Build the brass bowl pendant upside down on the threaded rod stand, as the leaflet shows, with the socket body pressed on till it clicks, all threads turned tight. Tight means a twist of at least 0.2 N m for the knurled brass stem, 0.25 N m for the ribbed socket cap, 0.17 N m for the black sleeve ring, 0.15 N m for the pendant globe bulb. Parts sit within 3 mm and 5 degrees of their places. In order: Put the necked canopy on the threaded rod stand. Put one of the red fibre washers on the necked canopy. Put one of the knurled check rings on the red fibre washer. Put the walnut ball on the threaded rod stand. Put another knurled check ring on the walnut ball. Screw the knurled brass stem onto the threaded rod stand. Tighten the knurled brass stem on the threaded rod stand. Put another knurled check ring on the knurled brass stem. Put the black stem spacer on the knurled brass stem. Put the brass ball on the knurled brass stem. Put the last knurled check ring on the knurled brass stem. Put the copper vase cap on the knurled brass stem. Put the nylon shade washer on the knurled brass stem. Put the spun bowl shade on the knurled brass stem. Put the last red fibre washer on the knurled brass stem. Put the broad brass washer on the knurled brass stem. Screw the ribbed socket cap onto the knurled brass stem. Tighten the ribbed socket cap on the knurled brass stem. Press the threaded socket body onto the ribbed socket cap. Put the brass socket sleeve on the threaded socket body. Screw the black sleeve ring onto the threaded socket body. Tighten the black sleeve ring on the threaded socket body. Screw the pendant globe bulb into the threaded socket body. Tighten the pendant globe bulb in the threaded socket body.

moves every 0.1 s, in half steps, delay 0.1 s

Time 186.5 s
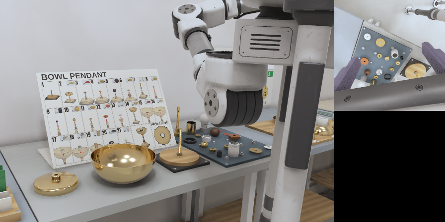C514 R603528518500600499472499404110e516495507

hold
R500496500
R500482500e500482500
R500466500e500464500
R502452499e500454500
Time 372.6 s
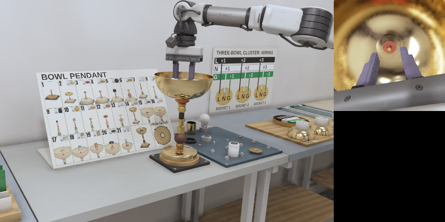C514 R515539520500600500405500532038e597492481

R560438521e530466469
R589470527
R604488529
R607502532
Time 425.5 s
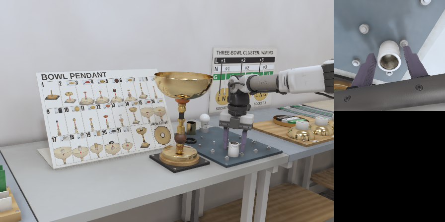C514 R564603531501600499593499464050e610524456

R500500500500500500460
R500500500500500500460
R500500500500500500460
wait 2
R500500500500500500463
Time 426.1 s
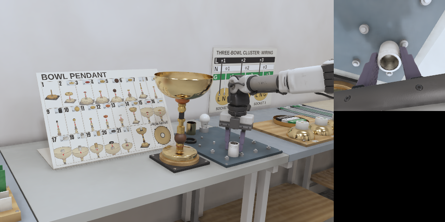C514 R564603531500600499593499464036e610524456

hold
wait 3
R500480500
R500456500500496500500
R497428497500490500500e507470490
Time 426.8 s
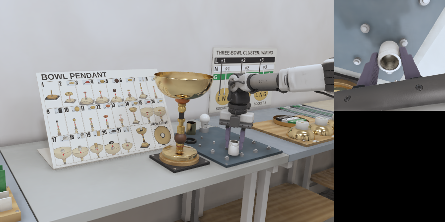C514 R564600532500600500593499464036e610523455

R497408497500484500500
R494398496500482500500
R494398496500482500500
R492398497500480500500
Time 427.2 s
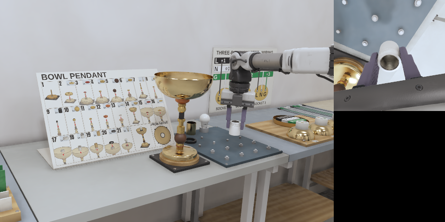C514 R563580531500600500597500476036e611515454

R490398498499480498500
R488398497499482498500
R484400494500482500500
R474404492500480500500
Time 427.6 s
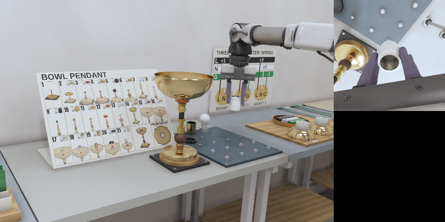C514 R560557531500600500599500490036e612503455

R463406491500480500500
R453410489498482501500
R446414487498482501500
R436426485500482500500
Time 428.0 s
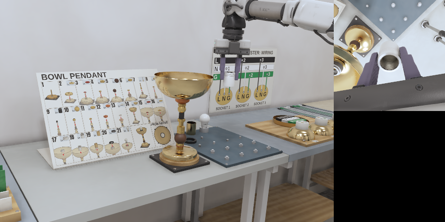C514 R550534528500600500600500506036e610490461

R425442481500480500500
R411468479500480500500
R401490477498482501500
R399500476498482501500
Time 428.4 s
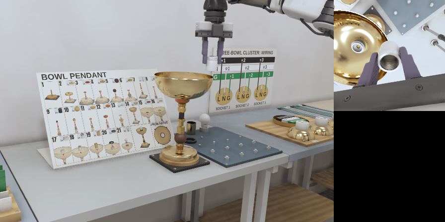C514 R535526525501600500598499519036e606487468

R401508477498482501500
R425538481498484501500
R453566489499488503500
R475568494
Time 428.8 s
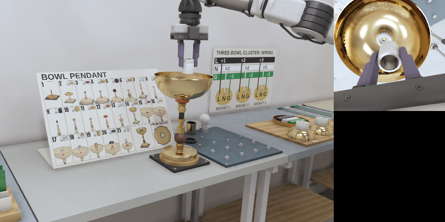C514 R517531520501600500595499531036e597490481

R492554497
R500530500
hold
hold
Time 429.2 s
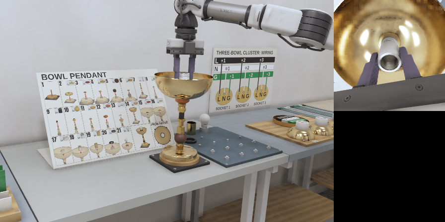C514 R515540520500600499595500532036e596496480

R500500500
hold
R500504500
R500506500501500497500
R500508500
R500510500
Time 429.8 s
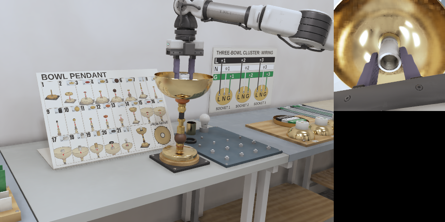C514 R515541520501600500595499532036e596496480

R500510500
R500510500
R500510500
R500510500
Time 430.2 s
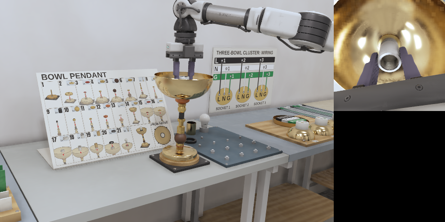C514 R515543520501600500595499532036e595497480

R500510500
R500514500
R500518500
R500522500
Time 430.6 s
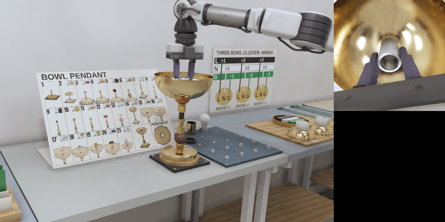C514 R515544520500600500595500532036e595498480

R499526498
R499530498
R499534498
R499538498
R497504499499500498500
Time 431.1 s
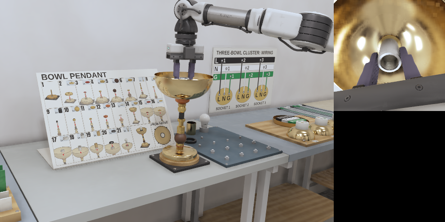C514 R515544520500600500595500532036e595498480

hold
hold
hold
hold
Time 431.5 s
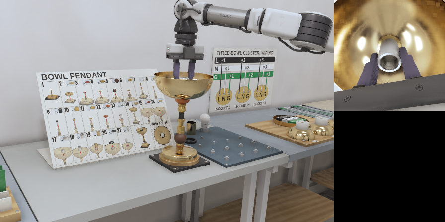C514 R515544520500600500595500532036e596498480

hold
R499500498
R499496498
hold
R499494498
hold
hold
R500500500500500500500
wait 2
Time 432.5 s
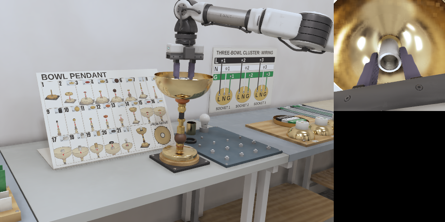C514 R515544520500600500595500532036e596498479

hold
R500500500500500500511
hold
hold
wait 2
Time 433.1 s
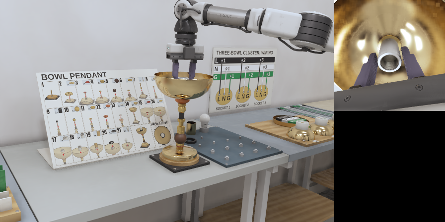C514 R515544520500600500595500532047e596498479

hold
R500490500
R499462498499498498500
R502442510499496498506
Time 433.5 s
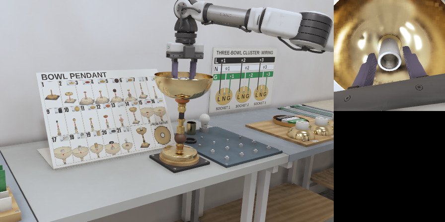C514 R515542520500600500595500532047e596497479

R508442542500490500500
R514458573500484500500
R518480593500480500500
R520498601500480500500
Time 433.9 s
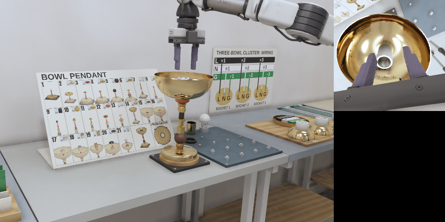C514 R518531534501600500590499543053e594491488

R521506603500480500500
R520518601500480500500
R518540593500480500500
R516560583500480500500
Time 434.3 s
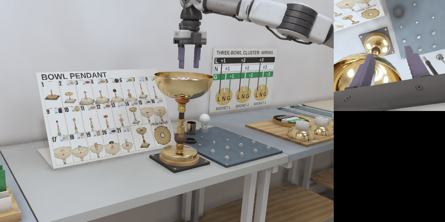C514 R521534553501600500584500554053e591491495

R515576572500480500500
R515582566500480500500
R513586562502478499500
R511586563503478501500
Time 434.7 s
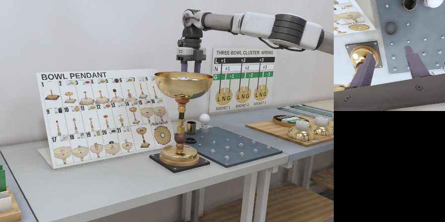C514 R525551568501600499574500567053e588498503

R513586562501480502500
R513584562500480500500
R513584562500480500500
R511586559500480500500
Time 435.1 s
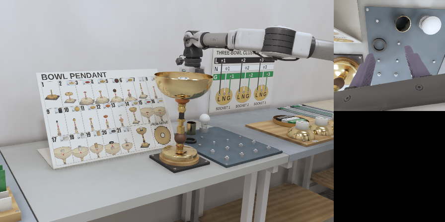C514 R527569582501600500563500578053e585506510

R510588550500480500500
R509584538500484500500
R505568520501492502500
R501548506
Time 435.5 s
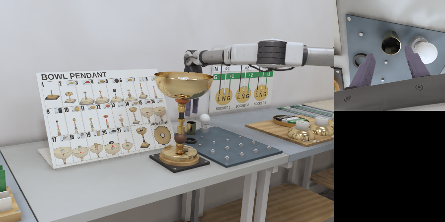C514 R529588592501600500552500585053e584516520

R500522500
hold
hold
hold
R503518501
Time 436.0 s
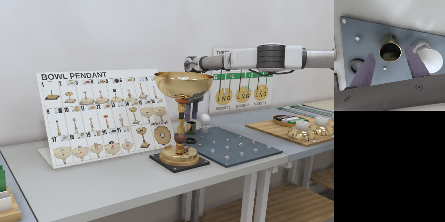C514 R529592592500600500552500585053e584519521

R504534500
R504540500
R502532499
R500518500
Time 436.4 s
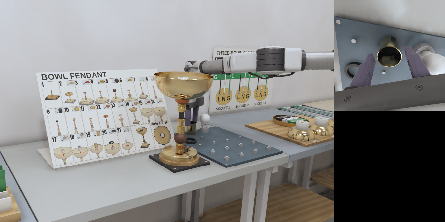C514 R530599592500600500552500585053e585523521

hold
hold
R500500500500500500460
R500500500500500500460
R500500500500500500460
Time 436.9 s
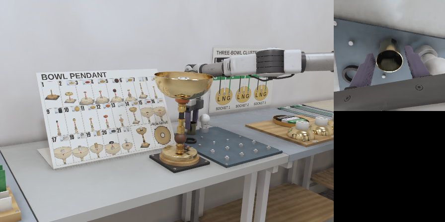C514 R530600592500600500552500585053e585523521

hold
R500500500500500500460
R500500500500500500490
R500500500500500500490
R500500500500500500490
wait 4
R500476500
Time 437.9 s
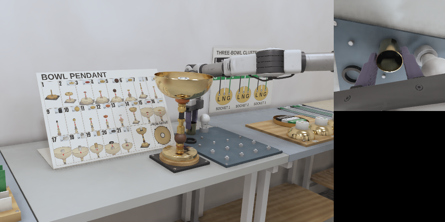C514 R530600592500600500552500585041e585523521

R499450498500498500500
R498422486500494500500
R495406469499488498500
R490402454499484498500
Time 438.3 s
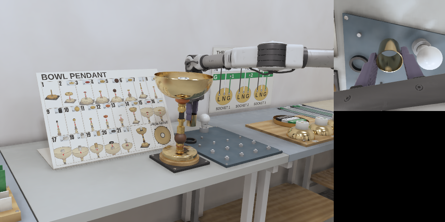C514 R529588590500600500549500587041e584518519

R488406444500482500500
R488408440500482500500
R488406440499484498500
R488408440499484498500
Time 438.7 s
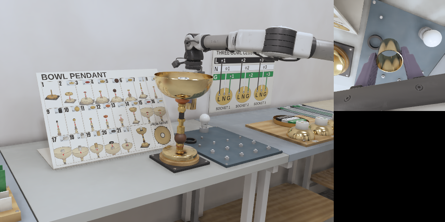C514 R527564576501600500536500593041e586504507

R486408440500482500500
R488408440500482500500
R488408440500482500500
R487408438497484499500
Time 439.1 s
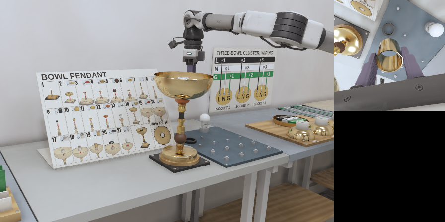C514 R524547565500600500525499597041e589496501

R487410438497484499500
R484418432500482500500
R483430424500482500500
R481456410500484500500
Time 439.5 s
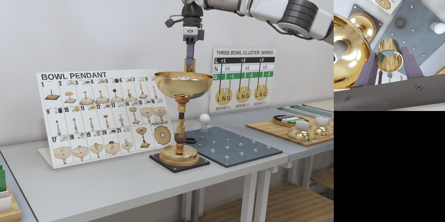C514 R521528550500600500512499599041e592487497

R480482399500484500500
R478498394499482498500
R478504400499484498500
R486516425498486501500
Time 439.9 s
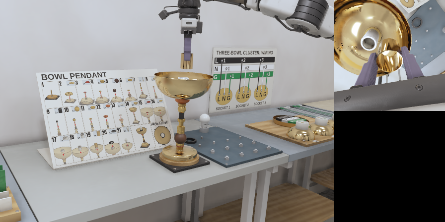C514 R517524529501600501499499600041e595485489

R492524453498490501500
R494518478
hold
hold
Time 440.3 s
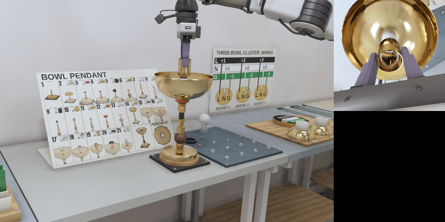C514 R515528520501600500494500600041e597487485

hold
hold
R501504502
R499506503501500502500
R498508501
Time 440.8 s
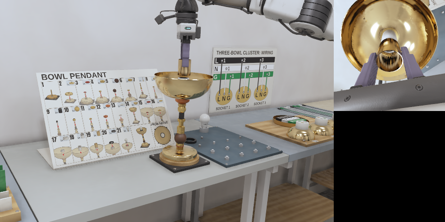C514 R515528520501600500494500600041e597487484

R500508500
R500508500
R500508500
R500510500
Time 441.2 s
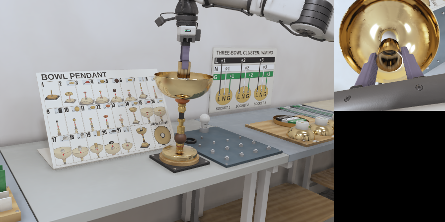C514 R515530520500600500494500600041e597488483

R500510500
R500508500
R500508500
hold
